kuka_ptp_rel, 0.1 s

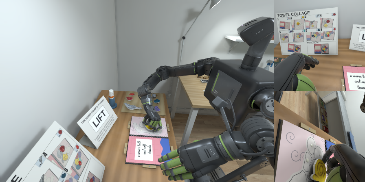R joints 68 30 -78 89 107 -62 -93, 461 -3 860, 30 29 -91, -68 74 2, 26, tips 16 19 107, 16 75 107, 6 44 64, -10 41 58, -22 41 52. L joints 34 70 -7 123 74 -80 61, 449 298 1059, 11 -46 -88, -97 -25 1, 96, tips 15 12 123, 21 -106 124, 4 -106 125, -13 -107 122, -28 -104 102. Torso joints 392. Base. Camera 623 543 1454, -12 -85 -52, -99 12 3

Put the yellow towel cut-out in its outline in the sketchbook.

R: PTP_REL {A1 -0.05, A2 -0.11, A3 -0.05, A4 -0.11, A5 -0.05, A6 0.07, A7 -0.03}
R: GRIP(10.5)
